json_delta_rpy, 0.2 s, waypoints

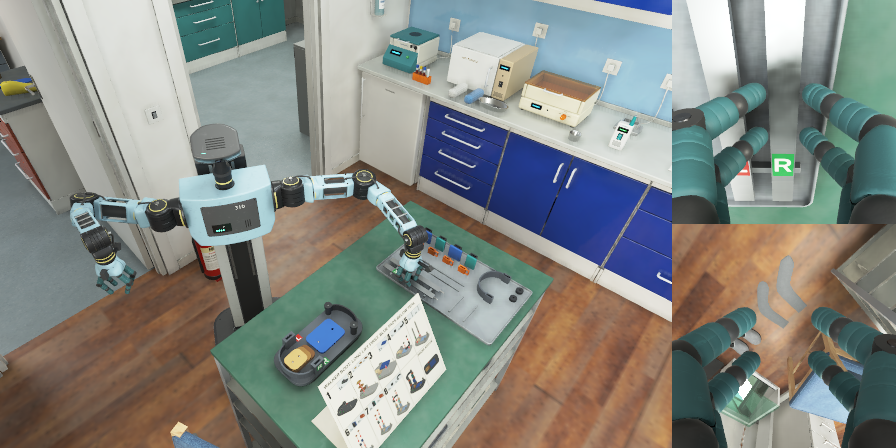R 252 -400 172, 0 0 -100, 26 97 0, 37, tips 19 -27 132, 19 27 131, -19 27 131, -19 -27 131. L 383 605 29, -1 0 -100, 50 -87 0, 24, tips 19 20 131, 19 -20 131, -19 -20 131, -19 20 131. Base. Camera 1374 34 1314, -71 20 -67, 28 96 -1

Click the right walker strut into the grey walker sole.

{"right": {"index": {"index_x": 0.0, "index_y": 0.1, "index_z": -0.1}, "middle": {"middle_x": 0.0, "middle_y": 0.1, "middle_z": -0.1}, "ring": {"ring_x": 0.0, "ring_y": -0.1, "ring_z": -0.1}}, "left": {"position": {"x": -0.2, "y": -0.3, "z": -8.8}, "rotation": {"roll": 0.0, "pitch": -0.1, "yaw": 0.0}, "thumb": {"thumb_x": 0.0, "thumb_y": 0.1, "thumb_z": 0.4}, "index": {"index_x": 0.0, "index_y": 0.4, "index_z": 0.2}, "middle": {"middle_x": 0.0, "middle_y": -0.3, "middle_z": 0.1}, "ring": {"ring_x": 0.0, "ring_y": -0.3, "ring_z": 0.1}}, "base": {"forward": -0.1, "left": 0.0, "turn_left": 0.0}}
